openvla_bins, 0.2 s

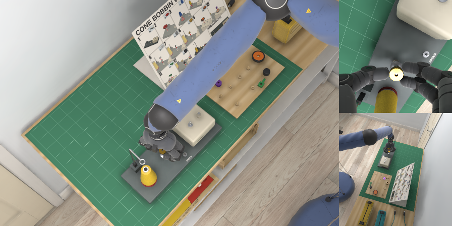R -26 138 1548, 6 42 90, 94 29 -19, 21, tips 0 -23 159, 15 21 160, -15 20 161. Base. Camera 2366, -6 -43 -90

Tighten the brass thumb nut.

128 128 128 123 93 54 35 128 128 128 128 128 128 128 128 128 128 128 128
